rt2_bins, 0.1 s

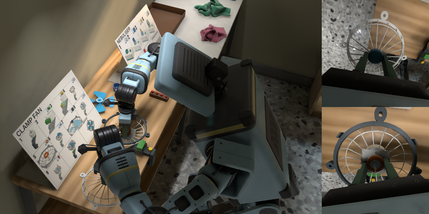R 478 -12 106, 0 0 -100, 14 -99 0, 46. L 465 308 197, 1 0 -100, -17 -99 0, 39. Base. Camera 229 1087 1303, 7 -73 -68, -98 -17 8

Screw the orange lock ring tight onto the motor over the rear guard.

0 128 128 128 128 127 88 170 128 128 128 128 128 128 255 128 128 128
